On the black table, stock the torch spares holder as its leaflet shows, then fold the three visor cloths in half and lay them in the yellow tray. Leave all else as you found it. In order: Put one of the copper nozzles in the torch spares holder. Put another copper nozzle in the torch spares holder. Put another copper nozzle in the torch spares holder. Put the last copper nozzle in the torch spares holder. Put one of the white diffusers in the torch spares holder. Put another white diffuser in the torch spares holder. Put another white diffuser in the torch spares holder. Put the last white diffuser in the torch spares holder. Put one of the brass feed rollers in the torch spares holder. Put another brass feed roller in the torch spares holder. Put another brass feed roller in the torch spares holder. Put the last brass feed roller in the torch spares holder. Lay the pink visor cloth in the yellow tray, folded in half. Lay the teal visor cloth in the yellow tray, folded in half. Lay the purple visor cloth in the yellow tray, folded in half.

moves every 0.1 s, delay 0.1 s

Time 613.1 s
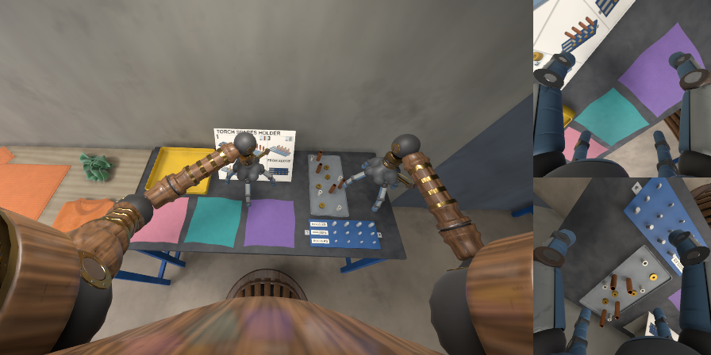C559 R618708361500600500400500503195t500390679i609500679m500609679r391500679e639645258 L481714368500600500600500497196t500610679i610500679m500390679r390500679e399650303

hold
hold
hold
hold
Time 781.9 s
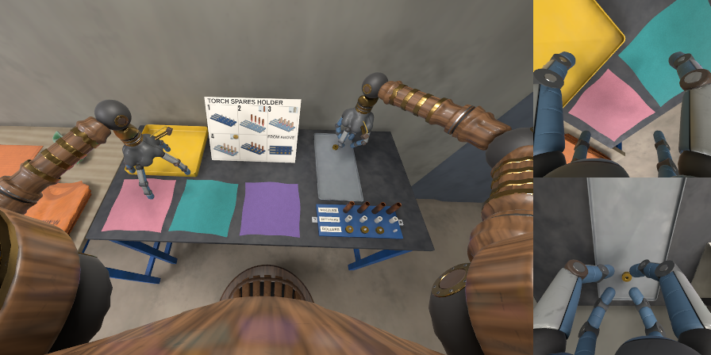C559 R593684410500600499431501572044t500468679i532500679m500532679r468500679e639591319 L395672358500600500600500497196t500610679i610500679m500390679r390500679e341610268

R495520520
R497524513
R499526508
R500526504
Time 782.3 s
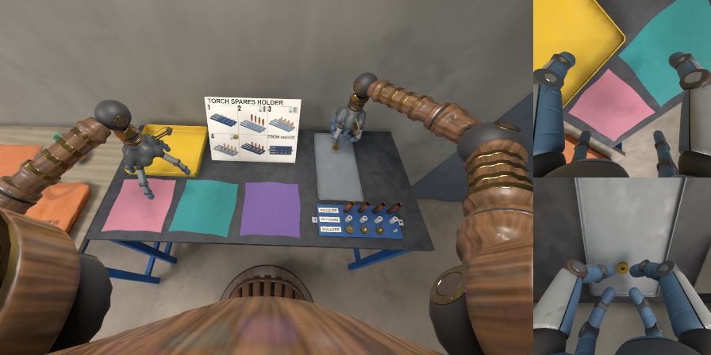C559 R590693420500600499431501572044t500468679i532500679m500532679r468500679e628597326 L395673358500600500600500497196t500610679i610500679m500390679r390500679e342610268

R500525501
R500524499e489511504
R501522499
R501517499
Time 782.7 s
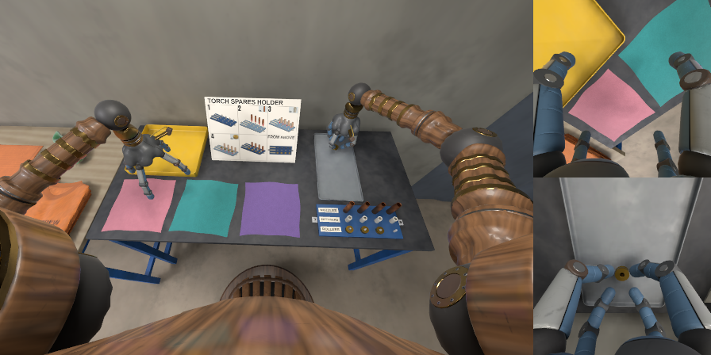C559 R590705421500600499431500572044t500468679i532500679m500532679r468500679e624602327 L395672358500600500600500497196t500610679i610500679m500390679r390500679e341610268

R500511498
R501505499
R501501499
hold
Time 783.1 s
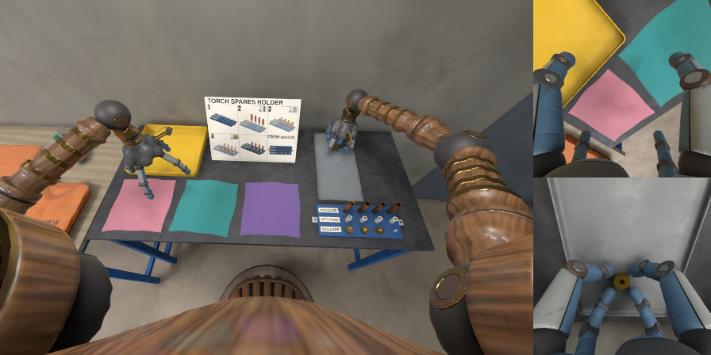C559 R590709421500600500431500572044t500468679i532500679m500532679r469500679e623604327 L395672358500600500600500497196t500610679i610500679m500390679r390500679e342610268

Rm499500500
hold
Rt500505500i496500500m500495500r505500500
hold
Rt500505500i496500500m500495500r506500500
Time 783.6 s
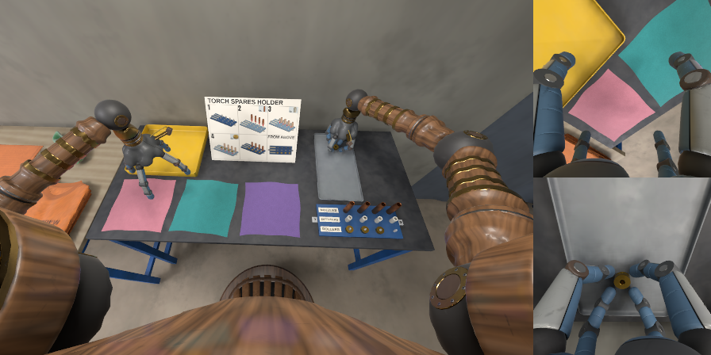C559 R590709421500600500431500572040t500471679i530500679m500530679r470500679e623604327 L395672358500600500600500497196t500610679i610500679m500390679r390500679e342610268

Rt500505500i495500500m500495500r506500500
Rt500505500m500495500r505500500
Rt500505500i495500500m500495500r505500500
Rt500505500i495500500m500495500r506500500
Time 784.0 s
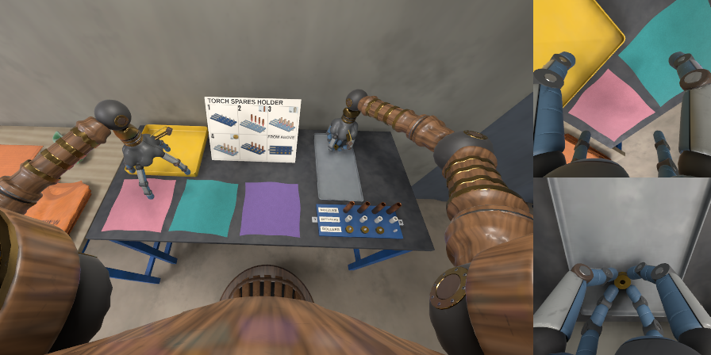C559 R590709421500600500431500572028t500477679i525500679m500524679r477500679e623604327 L395672358500600500600500497196t500610679i610500679m500390679r390500679e342610268

Rt500501500i499500500m500499500r501500500
Rt500504497i494500496m500494496r506500496
Rt500508495i488500493m500488493r512500493
Rt500511494i485500492m500485492r515500492
Rt500510495
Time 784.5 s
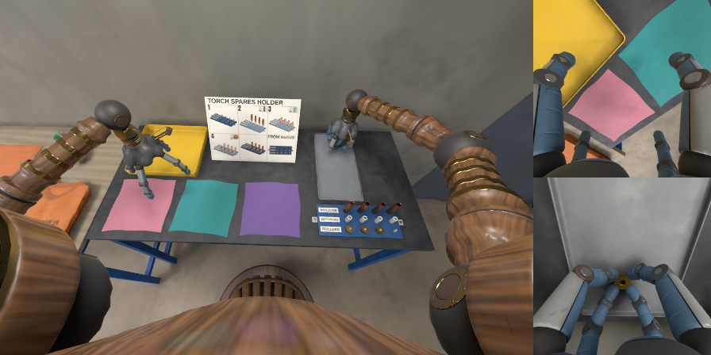C559 R590709421500600500431500572024t500478679i524500678m500522678r479500679e623604327 L395672358500600500600500497196t500610679i610500679m500390679r390500679e342610268

hold
hold
R500492499
R500485499
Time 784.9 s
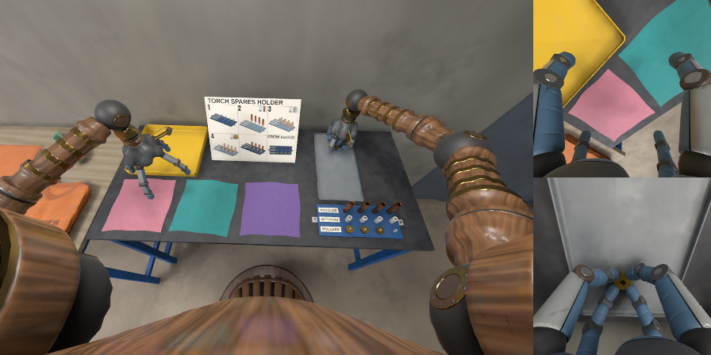C559 R590708421500600500431500572023t500479678i523499678m500522678r479500678e623604327 L395672358500600500600500497196t500610679i610500679m500390679r390500679e341610268

R501479499
R501478498
R501477498e503488502
R501477497e504487502
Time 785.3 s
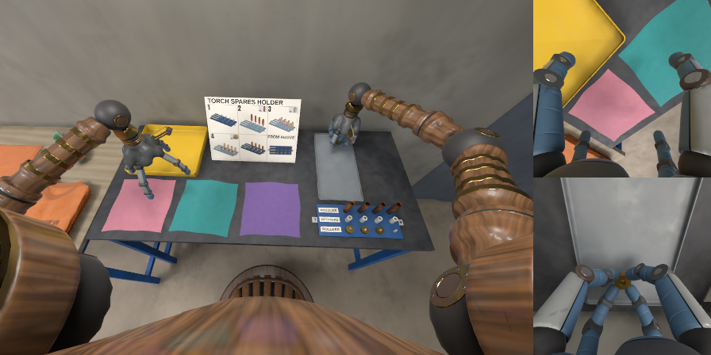C559 R590700421500600500431500572023t500479678i523499678m500522678r479500678e626601327 L395672358500600500600500497196t500610679i610500679m500390679r390500679e341610268

R502476496e505488501
R502477493e507489499
R504476490
R506477486
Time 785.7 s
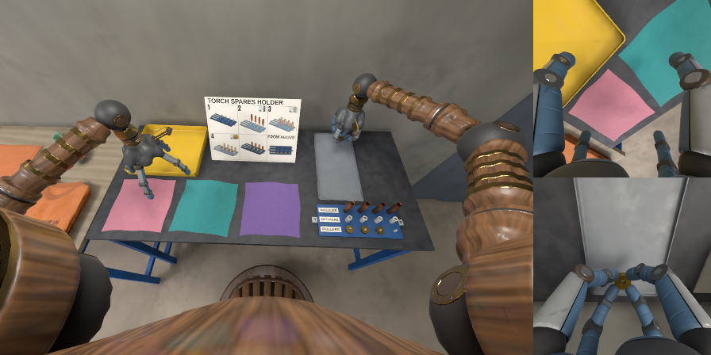C559 R591690419500600500431500572023t500479678i523499678m500522678r479500678e630595325 L395672358500600500600500497196t500610679i610500679m500390679r390500679e341610268

R507481482
R509487477
R510493474e517497484
R510497472e517497483
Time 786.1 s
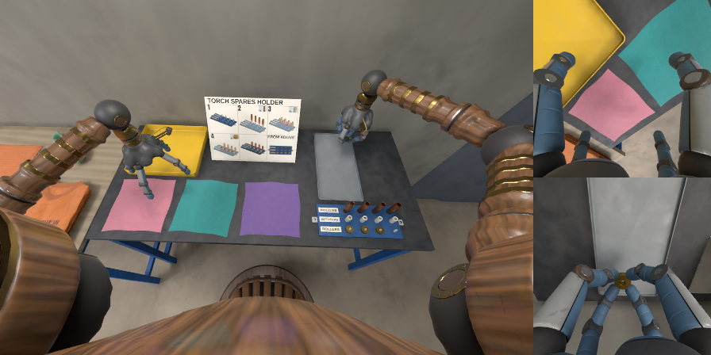C559 R594683411500600501431500572023t500479678i523499678m500522678r479500678e638591319 L395672358500600500600500497196t500610679i610500679m500390679r390500679e341610268

R511499471
R511499470
R511499470
R511500470
